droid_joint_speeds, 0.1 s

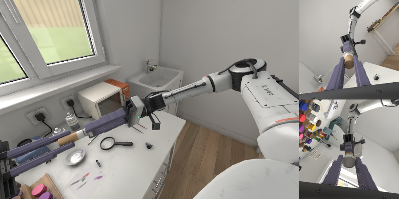R joints 103 55 -126 107 28 47 122, 428 -34 316, 0 100 0, -36 0 93, 35. L joints 34 45 -35 107 -46 53 -103, 429 27 316, 1 -100 0, -83 -1 -56, 22. Torso joints 333. Base. Head -35 34. Camera 143 -51 580, 68 -47 -56, -57 -82 0

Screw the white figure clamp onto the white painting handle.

[0.13, -0.03, -0.16, 0.02, 0.10, 0.02, 0.69, 0.81, -0.08, -0.09, 0.14, 0.02, -0.15, 0.07, -0.65, 1.00, -0.001, 0.000, 0.000, 0.00, 0.00, 0.00]
